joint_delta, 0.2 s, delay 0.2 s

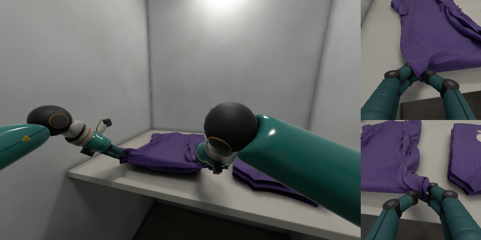R joints 49 22 -45 105 3 -91 152, 552 -54 95, 74 -3 -67, -5 -100 -1, 0, tips 0 -3 145, 12 4 147, -12 2 146. L joints 32 32 -3 96 -141 68 -94, 610 272 82, 69 -26 -68, -34 -94 1, 0, tips 0 5 146, 12 -4 148, -12 -6 147. Torso joints 480. Base. Head 5 10. Camera 201 8 292, 98 9 -17, 9 -100 0

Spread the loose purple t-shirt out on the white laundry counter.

R483496489509483499508500t500531478i500473483m500476485 L477501500514499490500500t500466476i500527483m500526485 B500500500 E500500
